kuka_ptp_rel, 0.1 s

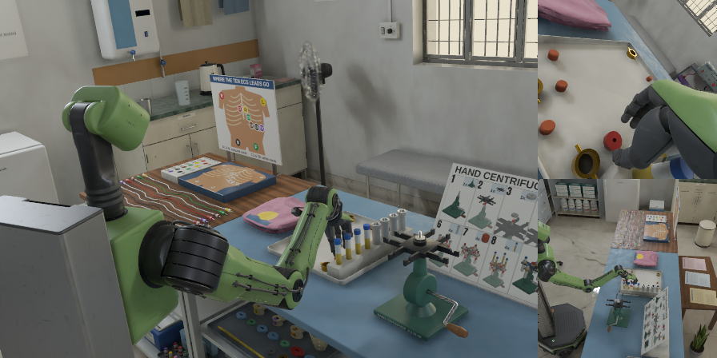R joints 47 2 72 -82 -6, 704 -182 50, 0 -9 -100, 100 6 0, 40, tips 15 19 124, 23 75 126, 6 75 125, -10 40 66. Torso joints 597. Base. Camera -626 -729 791, 82 46 -33, 46 -88 -10

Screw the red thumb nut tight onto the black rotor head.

PTP_REL {A1 -0.50, A2 -0.04, A3 -0.52, A4 1.02, A5 0.03}
GRIP(31.8)
SET_thumb({thumb_x 0.0, thumb_y 2.4, thumb_z 0.0})
SET_index({index_x 0.0, index_y -2.9, index_z 0.0})
SET_middle({middle_x 0.5, middle_y -2.5, middle_z 0.0})
